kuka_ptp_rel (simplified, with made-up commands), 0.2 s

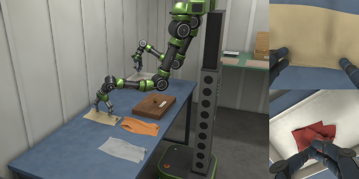R joints 0 14 106 37 -100 124, 549 -155 993, 0 -1 -100, -36 -93 1, 0, tips 0 -4 144, 12 4 146, -12 4 146. L joints 40 14 88 27 -74 135, 508 522 896, -2 0 -100, 100 -7 -2, 89, tips 0 54 146, 12 -52 147, -12 -52 147. Torso joints 698. Base. Camera -343 1837 1690, 39 -84 -38, -91 -42 -1

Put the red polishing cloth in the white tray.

R: GRIP(0.4)
L: PTP_REL {A1 0.04, A2 -0.10, A3 -0.96, A4 0.17, A5 0.92, A6 -0.54}
L: GRIP(89.3)
